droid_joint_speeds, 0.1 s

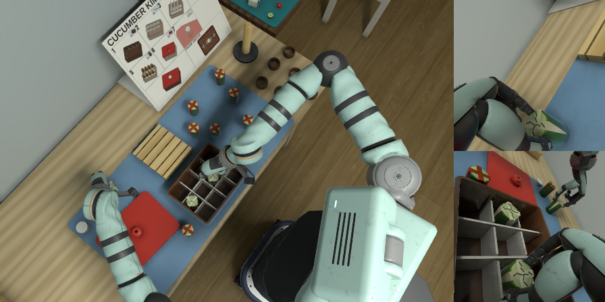R joints 100 54 -91 118 -136 54 -138, 485 -25 74, -2 1 -100, 71 70 -1, 22, tips 12 15 105, 13 63 105, 5 38 53. L joints 71 38 -36 65 73 -77 34, 714 191 66, 0 0 -100, -95 30 0, 20, tips 12 -16 105, 12 -62 105, 5 -36 62. Torso joints 169. Base. Camera 300 165 1105, 18 -26 -95, -80 -60 1

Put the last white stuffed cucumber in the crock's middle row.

[0.22, 0.11, 0.07, 0.08, 0.29, 0.09, -0.13, 0.65, 0.000, 0.000, 0.000, 0.000, 0.000, 0.000, 0.000, -0.010, 0.040, 0.00, 0.01, 0.00, 0.02, 0.00, 0.00, 0.01, 0.94, 0.000, -0.049, 0.001, 0.000, 0.032, 0.001, 0.000, 0.000, -0.021, 0.000, 0.000, 0.000, 0.00]
